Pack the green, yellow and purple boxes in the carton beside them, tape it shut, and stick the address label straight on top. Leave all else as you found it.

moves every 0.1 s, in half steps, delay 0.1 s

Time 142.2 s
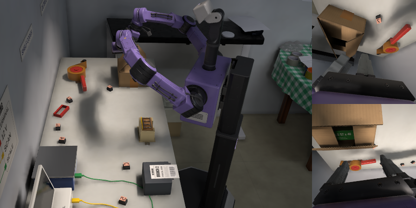C535 R467730706465593488531499405093e554705755 L460729685480577561405500469000e498687572

B502500583
R499500498 B502500583
B502500582
B502500579
B502500573
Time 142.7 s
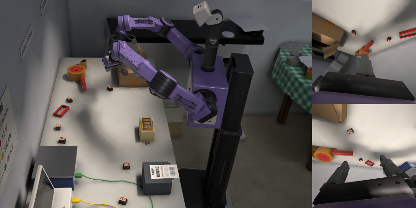C535 R452730667470593478558499418093e521705740 L450729646463577553418500442000e520687549

L502500500 B502500565
B501500556
R502500504 B501500546
B501500535
L499500504 B501500522
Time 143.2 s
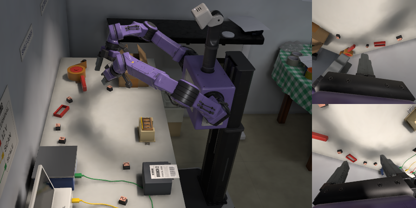C535 R447730636475593472574499433093e499705722 L450729615452577543433500426000e540687536

R499500504
R499500506500502500500 L499500506500502500500
hold
hold
hold
